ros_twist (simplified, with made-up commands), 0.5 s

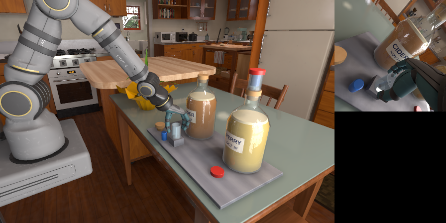R 497 -76 77, 0 0 -100, 98 -17 0, 50, tips 12 8 105, 18 70 105, 3 70 105. Base. Camera 116 -607 423, 50 78 -39, 84 -54 -1

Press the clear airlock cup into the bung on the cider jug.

twist: {linear: {x: 0.000, y: 0.000, z: 0.000}, angular: {x: 0.00, y: 0.00, z: 0.00}}
gripper: {position: 0.040}
thumb: {thumb_x: 0.000, thumb_y: 0.009, thumb_z: 0.000}
index: {index_x: 0.000, index_y: -0.012, index_z: 0.000}
middle: {middle_x: 0.000, middle_y: -0.010, middle_z: 0.000}
cmd_vel: {linear: {x: 0.000, y: 0.000}, angular: {z: 0.000}}
